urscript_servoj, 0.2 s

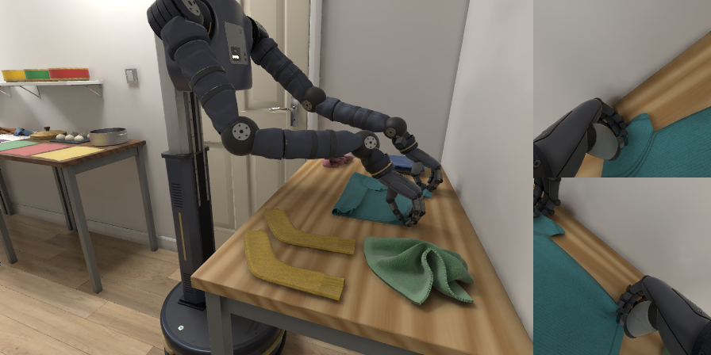R joints 31 9 -37 66 3 -54 36, 636 -111 813, 3 0 -100, 100 0 3, 0, tips 16 45 119, 20 59 123, 4 60 123, -12 62 122, -28 64 109. L joints 44 3 -32 38 9 -42 24, 711 140 813, 3 0 -100, -100 1 -3, 0, tips 17 -46 118, 20 -60 123, 4 -61 123, -12 -64 122, -28 -66 109. Torso joints 812. Base. Camera 569 -894 1172, -35 88 -32, 93 37 -2
servoj([0.5342, 0.1551, -0.6386, 1.1467, 0.0444, -0.9465, 0.6297]) # right
rq_move(255) # right
set_thumb([0.016, 0.045, 0.119]) # right
set_index([0.020, 0.059, 0.123]) # right
set_middle([0.004, 0.060, 0.123]) # right
set_ring([-0.012, 0.062, 0.122]) # right
set_little([-0.028, 0.064, 0.109]) # right
servoj([0.7708, 0.0602, -0.5615, 0.6718, 0.1591, -0.7269, 0.4275]) # left
rq_move(255) # left
set_thumb([0.017, -0.046, 0.118]) # left
set_index([0.020, -0.060, 0.123]) # left
set_middle([0.004, -0.061, 0.123]) # left
set_ring([-0.012, -0.064, 0.122]) # left
set_little([-0.028, -0.066, 0.109]) # left
set_torso([0.812])
set_base([0.000, 0.000, 0.0000])

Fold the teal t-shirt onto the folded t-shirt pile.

servoj([0.5356, 0.1511, -0.6398, 1.1313, 0.0425, -0.9373, 0.6300]) # right
set_thumb([0.018, 0.058, 0.112]) # right
set_index([0.020, 0.047, 0.120]) # right
set_middle([0.004, 0.057, 0.123]) # right
set_ring([-0.012, 0.059, 0.122]) # right
set_little([-0.028, 0.061, 0.109]) # right
servoj([0.7687, 0.0608, -0.5609, 0.6588, 0.1626, -0.7180, 0.4235]) # left
set_thumb([0.018, -0.057, 0.113]) # left
set_index([0.020, -0.050, 0.120]) # left
set_middle([0.004, -0.057, 0.122]) # left
set_ring([-0.012, -0.059, 0.122]) # left
set_little([-0.028, -0.062, 0.109]) # left
set_base([0.000, 0.000, 0.0006])
